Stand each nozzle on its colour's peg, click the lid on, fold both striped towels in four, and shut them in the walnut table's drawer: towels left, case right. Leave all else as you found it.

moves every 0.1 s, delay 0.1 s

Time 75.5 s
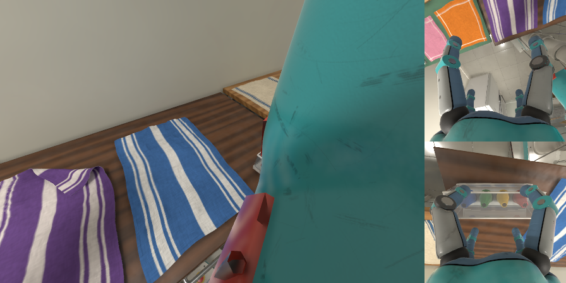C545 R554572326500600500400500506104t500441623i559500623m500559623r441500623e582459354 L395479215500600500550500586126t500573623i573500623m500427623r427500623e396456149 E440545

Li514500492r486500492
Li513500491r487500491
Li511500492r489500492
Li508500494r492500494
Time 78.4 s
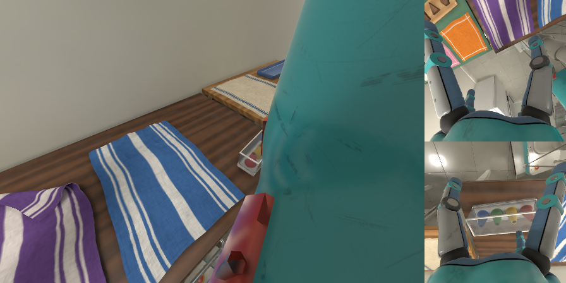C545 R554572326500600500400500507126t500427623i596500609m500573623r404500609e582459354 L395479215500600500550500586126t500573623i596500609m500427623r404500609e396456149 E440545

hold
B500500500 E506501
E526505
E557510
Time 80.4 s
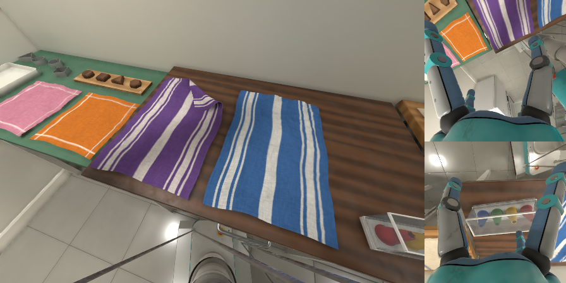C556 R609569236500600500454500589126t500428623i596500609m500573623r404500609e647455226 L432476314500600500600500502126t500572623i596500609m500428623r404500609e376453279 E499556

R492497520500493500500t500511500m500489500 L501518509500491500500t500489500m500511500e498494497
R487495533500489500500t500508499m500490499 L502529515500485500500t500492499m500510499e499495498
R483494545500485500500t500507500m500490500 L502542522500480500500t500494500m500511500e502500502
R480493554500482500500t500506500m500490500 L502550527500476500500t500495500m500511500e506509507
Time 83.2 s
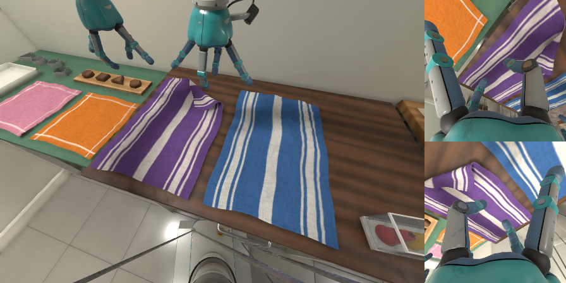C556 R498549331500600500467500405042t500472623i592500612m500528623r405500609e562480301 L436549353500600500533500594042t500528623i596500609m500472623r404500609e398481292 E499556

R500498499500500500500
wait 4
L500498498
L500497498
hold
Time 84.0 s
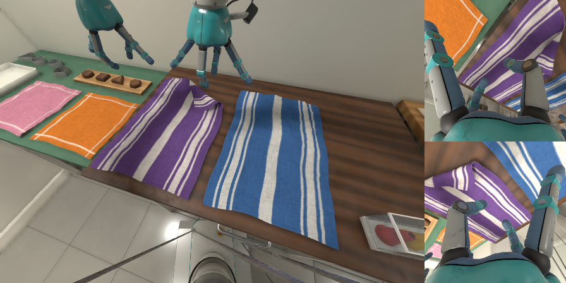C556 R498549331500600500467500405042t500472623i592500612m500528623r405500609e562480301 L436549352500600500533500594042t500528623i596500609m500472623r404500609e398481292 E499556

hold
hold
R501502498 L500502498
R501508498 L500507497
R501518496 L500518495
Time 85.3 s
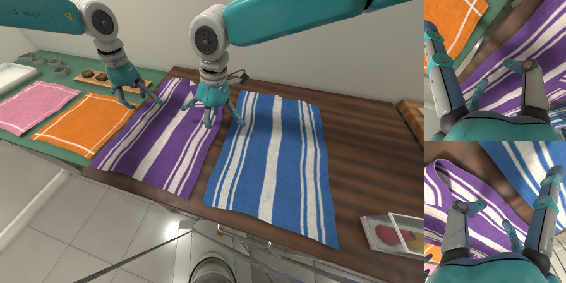C556 R500581326500600500469500405042t500472623i592500612m500528623r405500609e558496295 L435581347501600500531500595042t500528623i596500609m500472623r404500609e404497288 E499556

R501523498 L499523497
R500515499 L499515499
R500510498 L500510499
R500505499 L500506498
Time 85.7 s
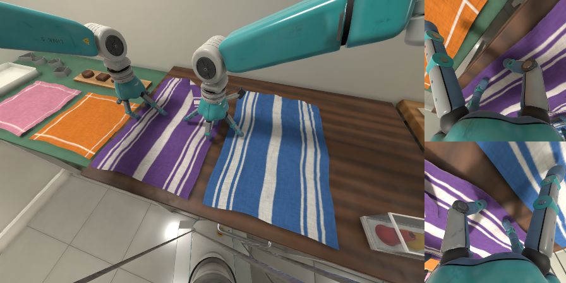C556 R500591325500600500469500405042t500472623i592500612m500528623r405500609e554502291 L435590347501600500531500595041t500526623i596500609m500472623r404500609e409503287 E499556

R500503500 L500506498
Lm500500501
L500506498t500502501
Lt500499500m500503500
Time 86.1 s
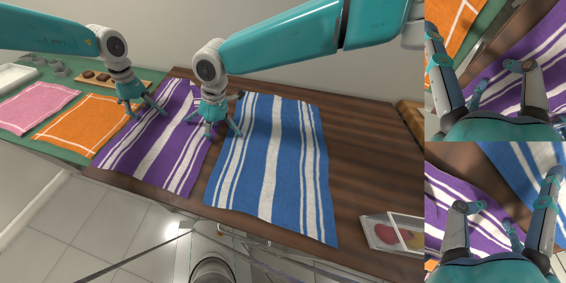C556 R500591326500600501469501405042t500472623i592500612m500528623r405500609e553503291 L435590347501600501531499595041t500526622i596500609m500472622r404500609e410503288 E499556

Lt500495498i498500502m500508498r502500502
Li494500505m500509498r506500505
Lt500495499i493500506r507500506
Rm500500501 L499503498t500498501i494500505m500502500r506500505
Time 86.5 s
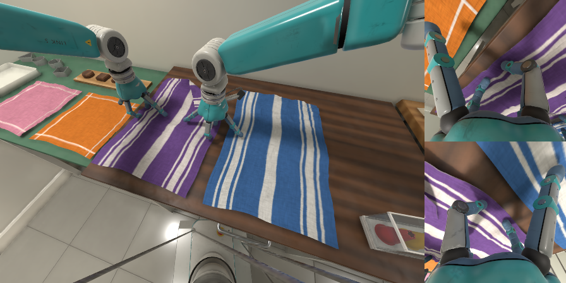C556 R500591326500600501469501405041t500473623i592500612m500528623r405500609e553503291 L435590347501600501531499595030t500522620i593500612m500479620r407500612e410503287 E499556

L499501497t500500501m500499501
L499500497t500502502i499500501m500497502r501500501
Rt500499501 Li501500499r499500499
Li503500498m500497502r497500498
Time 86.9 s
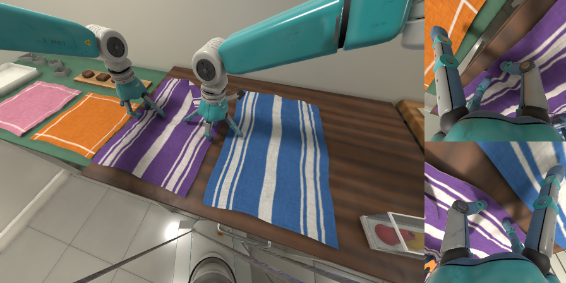C556 R500591326500600501469501405041t500473623i592500612m500528623r405500609e553503291 L435590347501600501531499595028t500521621i589500615m500479621r411500615e410503287 E499556

L499501499i503500497r497500497
Rt500499501 Li504500496r496500496
Rm500500501 Li504500496r496500496
Rt500503501m500497501 Lt500499500i505500496m500501500r495500496
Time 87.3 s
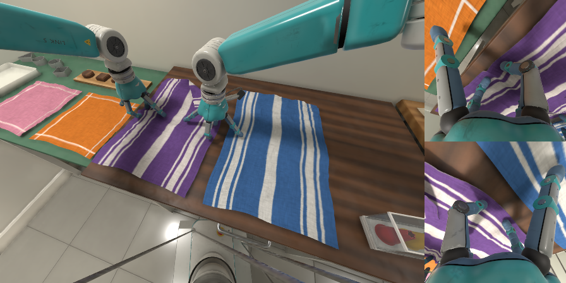C556 R500591326500600501469501405041t500473623i592500612m500528623r405500609e553503291 L435590347501600500531499595029t500521621i589500615m500479621r411500615e410503287 E499556

Rt500505500m500495500 Lt500490496i504500497m500514494r496500497
Rt500505500 Lt500480490i501500499m500527484r498500499
Rt500506500m500495500 Lt500475484i498500502m500533475r502500502
Rt500505500m500496500 Lt500482488i496500503m500524482r505500503
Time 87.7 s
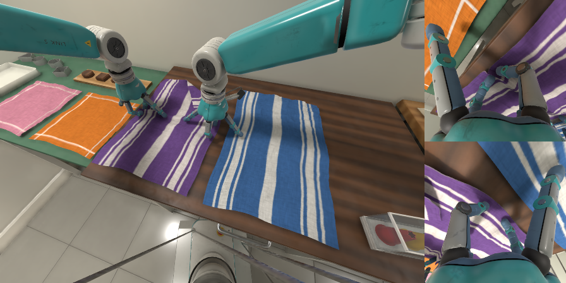C556 R500591326500600501469501405033t500477623i592500612m500524623r405500609e553503291 L435591346501600500531500595000t500508616i591500613m500494614r409500613e410503287 E499556

Rt500505500m500496500 Lt500486491i495500504m500520486r505500504
Rt500504500m500496500 Li495500504
Rt500504501m500496501 Lt500483489m500522484r501500501
Rt500503501 Lt500481488i498500501m500523482
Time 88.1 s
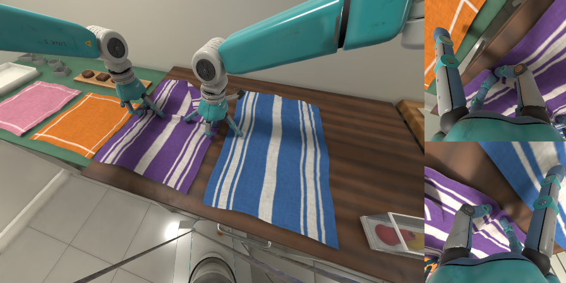C556 R500591326500600501469501405021t500484622i592500612m500519622r405500609e553503291 L435591346501600500531500595000t500508618i586500617m500495615r414500617e410503287 E499556

Rt500504501m500497501 Lt500479487m500524481
Rt500504500m500496500 Lt500478485i499500501m500526479
Rt500504500m500496500 Lt500478484i497500502m500527478
Rt500504500m500496500 Lt500477483m500529476
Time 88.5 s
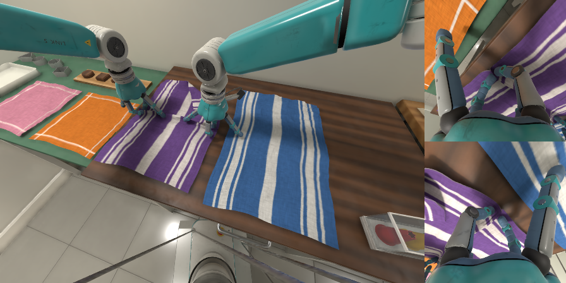C556 R500591326500600501469501405011t500490623i592500612m500515623r405500609e553503291 L435590347501600500531500595000t500507620i584500618m500494618r415500617e410503287 E499556

Rt500503501m500497501 Lt500477482i499500500m500529475
Rt500503501m500497501 Lm500529474
Rt500499500m500496500 Lt500477481i499500500m500530473
Rt500501499m500498499 Li497500502
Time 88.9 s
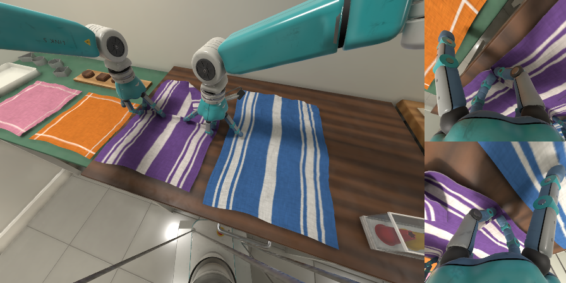C556 R500591326500600501469501405005t500493623i592500612m500512623r405500609e553503291 L435590347501600500531500595000t500506621i582500619m500494619r415500617e410503287 E499556

Rt500513493i503500498m500482490r501500500 Li495500502
Rt500523484i501500500m500470476r503500503 Li496500502
Rt500527478i497500502m500465467r505500504 Li498500501
Ri494500505r505500504 Li498500501
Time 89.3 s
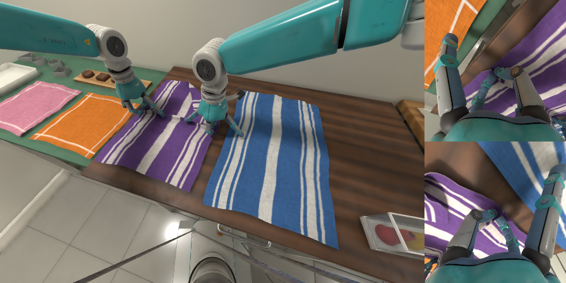C556 R500591326500600501469501405000t500496622i593500611m500509622r407500612e553503291 L435590347501600500531500595000t500506620i577500621m500494619r415500617e410503287 E499556

Ri494500504r505500504
Ri497500502r505500504
Ri498500501
Ri496500503
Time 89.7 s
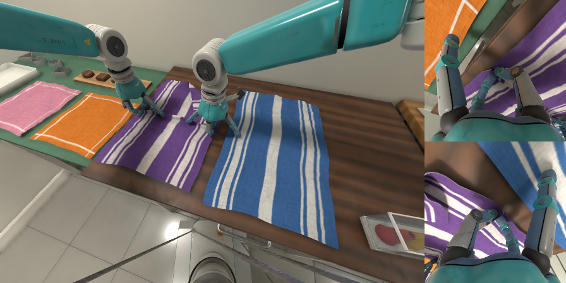C556 R500591326500600501469501405000t500496622i586500617m500509621r413500616e553503291 L435590347501600500531500595000t500506620i576500622m500494619r415500617e410503287 E499556

Ri495500503
R500500498i496500502 L499499498
R500497498i499500500 L500497498
R500489499i499500500 L500490499
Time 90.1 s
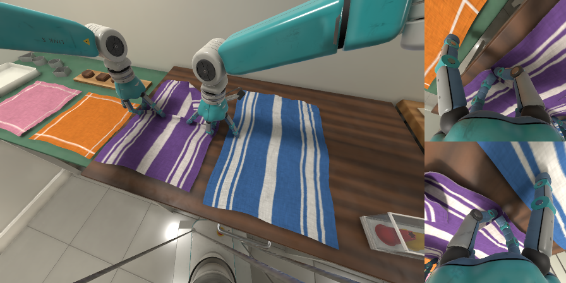C556 R500591326500600501469501405000t500496622i581500620m500509621r414500617e553503291 L435590346501600500531500595000t500506621i576500622m500494619r415500617e410503287 E499556

R500480499i497500501 L501482499
R501472501i496500502 L502474500500499500500
R501466502i496500502e512479512 L503468501
R504460505i496500502 L506461505
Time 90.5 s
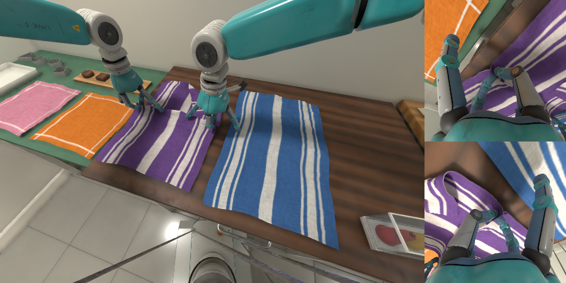C556 R500582326500600501469501405000t500496622i578500621m500509621r415500617e557499294 L435582346501600500530500595000t500506621i576500622m500494619r415500617e405499287 E499556

R508456508 L508457507
R511452511 L511453510
R513449513 L513449512
R513448513499499500500 L514447513
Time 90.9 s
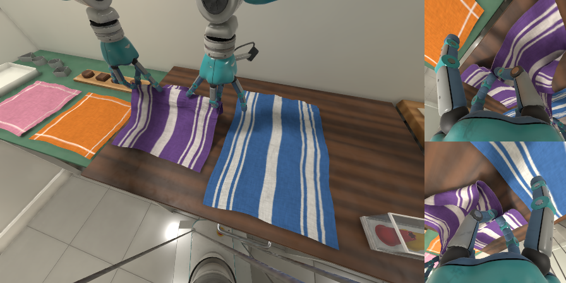C556 R503563330500600501469501405000t500496622i575500622m500509621r415500617e564488299 L439563350501600500530500595000t500506621i576500622m500494619r415500617e402490290 E499556

R514448514e514469508 L514447513
R514448514 L514448514500499500500
R513449513 L514449513
R511458510 L512458510
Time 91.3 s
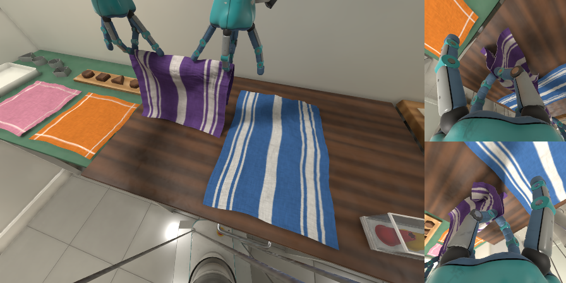C556 R509541336500600500470500405000t500496622i575500622m500509621r415500617e571475303 L445541356501600500530500596000t500506621i576500622m500494619r415500617e406479295 E499556

R509469507 L510469506
R505489500 L505490499
R500508492 L500508491
R496524482 L495524482
